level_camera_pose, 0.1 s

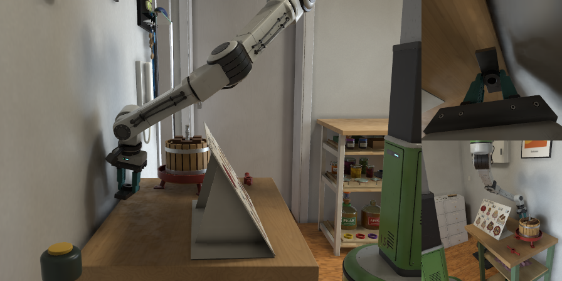R -260 339 1163, -12 96 24, -97 -17 20, 36. Base. Camera 410, 0 17 99, 100 1 0
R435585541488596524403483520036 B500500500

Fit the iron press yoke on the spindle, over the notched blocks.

R437572544489597523403485517001
